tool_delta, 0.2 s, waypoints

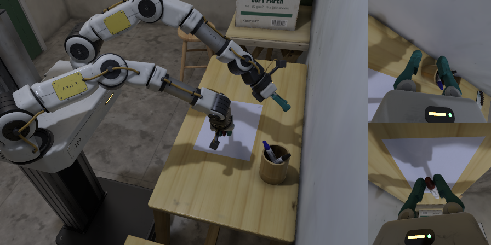R 67 794 722, 13 93 33, -99 10 11, 15. L 255 683 725, 69 66 -31, -4 -39 -92, 30. Camera 1634, -6 71 70, 100 9 0

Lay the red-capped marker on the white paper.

R494520532495492511485 L500500500
